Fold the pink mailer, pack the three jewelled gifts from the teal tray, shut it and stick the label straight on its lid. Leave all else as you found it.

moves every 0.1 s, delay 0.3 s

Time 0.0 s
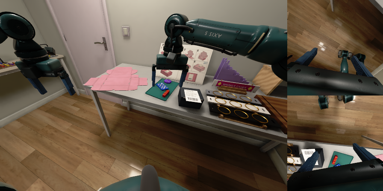C537 R528558343500600499400500504110e586515297 L415557326501600500600499497110e378516262 E503537

hold
R500497500 L500497500
R500490500e500491500 L500490500e500491500
R500482500e500482500 L500482500e500482500
R500479500e500478500 L500479500e500477500
R500483500e501481500 L500483500e500481500
R500490500e501488500 L500490500e500489500
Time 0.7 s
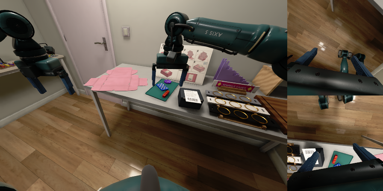C537 R528557343500600499400500504110e586516297 L415556326501600500600499497110e378517262 E503537

hold
L500500500
hold
hold
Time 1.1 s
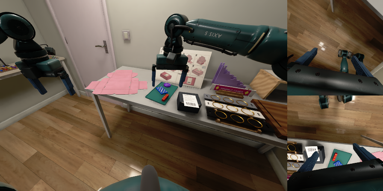C537 R528558343500600499400500504110e586515297 L415557326501600500600499497110e378516262 E503537

hold
B501501500
B503503499
B505506498
B508510497
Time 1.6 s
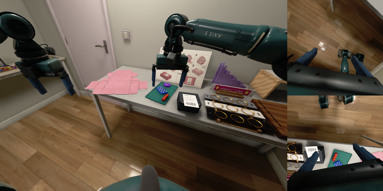C537 R528558343500600499400500504110e586515297 L415557326501600500600499497110e378516262 E503537

B511513496
B515517495
B517519494
B519522493
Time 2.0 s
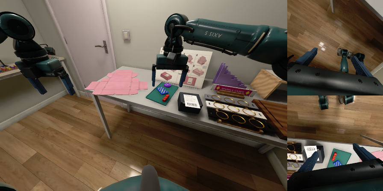C537 R528558343500600499400500504110e586515298 L415557326501600500600499497110e378516262 E503537

B521525492
B524528491
B526530491
B528532490
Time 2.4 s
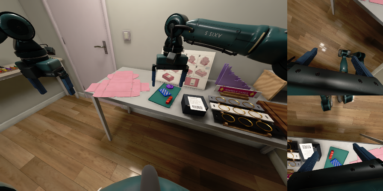C537 R528558343500600499400500504110e586515297 L415557326501600500600499497110e378516262 E503537

B530534489
B532535489
B533537488
B534538488
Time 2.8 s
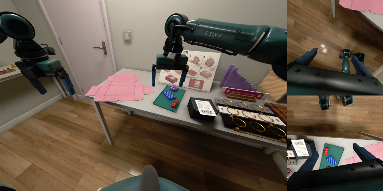C537 R528558343500600499400500504110e586515297 L415557326501600500600499497110e378516262 E503537

B534540487
B535540488
B536541487
B536541487
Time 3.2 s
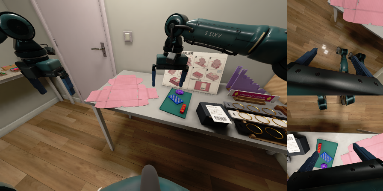C537 R528558343500600499400500504110e586515297 L415557326501600500600499497110e378516262 E503537

B536541487
B536540487
B535540488
B534539488
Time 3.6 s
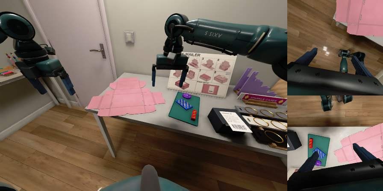C537 R528558343500600499400500504110e586515297 L415557326501600500600499497110e378516262 E503537

B533538488
B532536488
B531535489
B529533490
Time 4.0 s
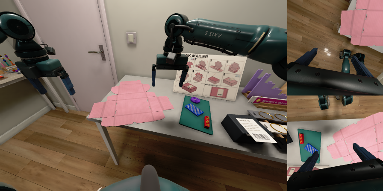C537 R528558343500600499400500504110e586515297 L415557326501600500600499497110e378516262 E503537

B527531490
B525529491
B523527492
B521524493
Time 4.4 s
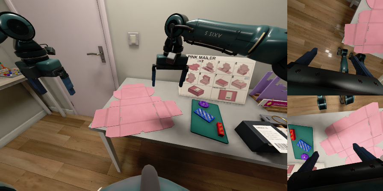C537 R528558343500600499400500504110e586515297 L415557326501600500600499497110e378516262 E503537

B518521493
B516518494
B513515495
B510511496
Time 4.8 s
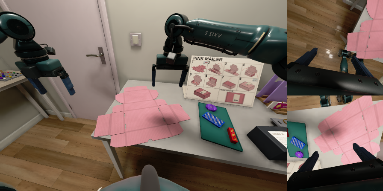C537 R528558343500600499400500504110e586515297 L415557326501600500600499497110e379516262 E503537

B507508497
B504505499
hold
hold
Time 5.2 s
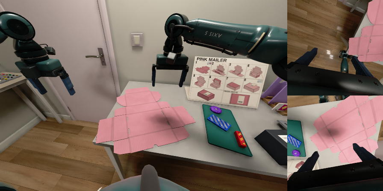C537 R528558343500600499400500504110e586515297 L415557326501600500600499497110e379516262 E503537

hold
hold
hold
E497503
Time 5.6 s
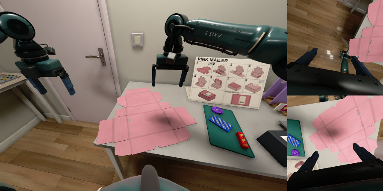C537 R528558343500600499400500504110e586515297 L415557326501600500600499497110e378516262 E503537

E481518
E459539
E445554
E451548
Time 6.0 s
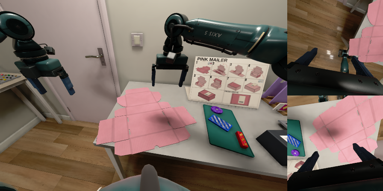C537 R527558343500600499400500504110e585515298 L414557326501600500600499498110e378516262 E502537

hold
hold
hold
hold
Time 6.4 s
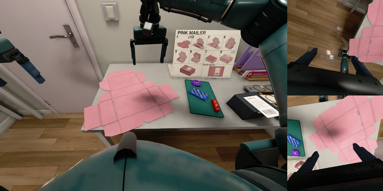C548 R505553347500600499401500484110e570510314 L397553309501600500599499517110e374512239 E491548

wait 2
R500501501500501500460 L501501501500501500460
R503507505500507500460 L506508505500507500460
R507515511500514500460 L513516509500514500460
R511524519500522500460 L521525515500522500460
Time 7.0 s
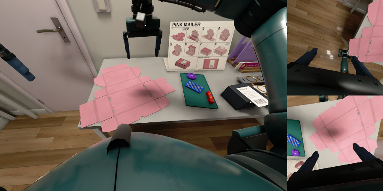C550 R501553348500600499402500482110e568510317 L395552306501600500598499520110e373511235 E490549

R513530523500528500460 L526530519500528500460
R515533525500531500460 L528534521500530500460
R515533525500532500460 L528534521500531500460e510500529
R515532525501532500460 L529534521500531500460e512500530
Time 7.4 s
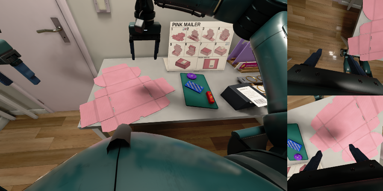C550 R503558352500600499400500500082e569512317 L400558310501600500600499501078e374512240 E490549

R514532525501531500460 L528534521500531500460e513503531
R515533525501531501460 L528534521500530500460e514507532
R514533525500531501463 L528533521500531500467e515509532
R514534524500530500500 L529533520500531499500e517510532
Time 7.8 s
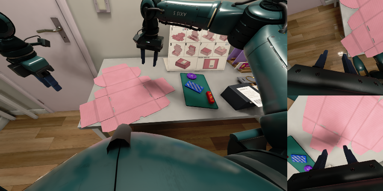C550 R509572362500600499410501544046e570519319 L411572319500600500591500458042e378512252 E490549

R513536522500528500500 L527535519500529499500
R509539516501520500500 L520538515501522500500
R506541509501511500500 L512539509501514500500
R501534503 L505533504
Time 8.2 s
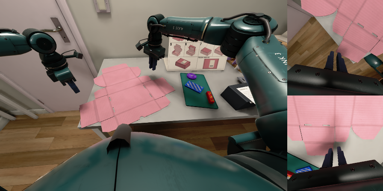C550 R515586373500600499438500578010e569526321 L423586327500600499564499423006e385515266 E490549

R500525501500501500500 L501524501
R499515500 L500515500
R500510500 L500509500500500500500
R500504500 L500504500
